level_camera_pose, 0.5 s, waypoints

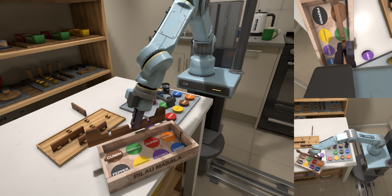R -44 300 415, -32 93 -19, -51 1 86, 7. Base. Camera 400, -2 46 89, 100 3 0
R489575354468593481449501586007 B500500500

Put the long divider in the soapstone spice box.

R501579347466593484457500590000
